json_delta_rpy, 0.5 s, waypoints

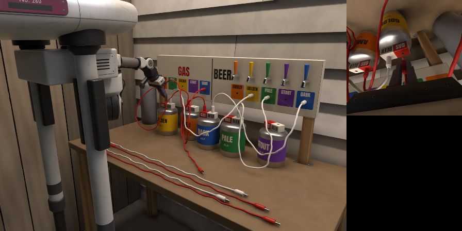R 888 363 241, 56 -4 -83, 7 100 0, 13. Base. Camera -215 -724 539, 71 65 -27, 67 -74 -1

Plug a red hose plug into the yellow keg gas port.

{"arm": {"position": {"x": 0.0, "y": 0.0, "z": -26.0}, "rotation": {"roll": -0.1, "pitch": 0.0, "yaw": -0.6}, "grip": 0.00}, "base": {"forward": -0.3, "left": 0.1, "turn_left": 0.0}}
